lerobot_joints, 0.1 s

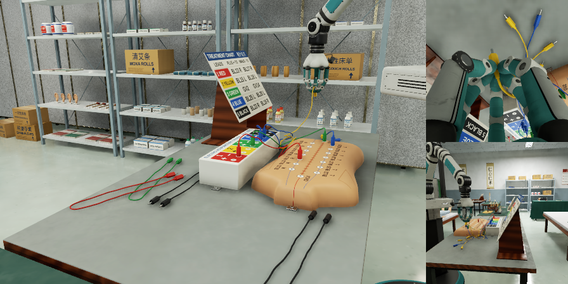R joints -15 33 100 0 47 -124, 591 144 209, 0 0 -100, -76 65 -1, 3, tips 0 -15 144, 12 -2 146, 4 6 144, -5 5 144, -9 -4 147. Torso joints 767. Base. Camera -657 1019 395, 91 -31 -27, -32 -95 -1
{"j1.pos": -14.9, "j2.pos": 33.4, "j3.pos": 99.5, "j4.pos": -0.1, "j5.pos": 46.9, "j6.pos": -124.4, "grip.pos": 2, "thumb_x.pos": 0.0, "thumb_y.pos": -14.6, "thumb_z.pos": 143.6, "index_x.pos": 12.3, "index_y.pos": -2.2, "index_z.pos": 146.1, "middle_x.pos": 4.1, "middle_y.pos": 6.4, "middle_z.pos": 144.2, "ring_x.pos": -4.7, "ring_y.pos": 4.6, "ring_z.pos": 144.0, "little_x.pos": -9.2, "little_y.pos": -4.2, "little_z.pos": 146.6, "t1.pos": 766.6, "forward.pos": 0.0, "left.pos": 0.0, "turn_left.pos": 0.0}

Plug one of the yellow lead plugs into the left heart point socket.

{"j1.pos": -14.8, "j2.pos": 33.4, "j3.pos": 99.5, "j4.pos": 0.3, "j5.pos": 47.1, "j6.pos": -124.9, "grip.pos": 4, "thumb_x.pos": 0.0, "thumb_y.pos": -0.3, "thumb_z.pos": 134.4, "index_x.pos": -15.9, "index_y.pos": 4.9, "index_z.pos": 125.0, "middle_x.pos": -10.0, "middle_y.pos": -13.8, "middle_z.pos": 126.0, "ring_x.pos": 10.3, "ring_y.pos": -13.7, "ring_z.pos": 125.8, "little_x.pos": 19.0, "little_y.pos": 6.7, "little_z.pos": 123.5, "t1.pos": 766.6, "forward.pos": -1.0, "left.pos": 0.1, "turn_left.pos": 0.0}
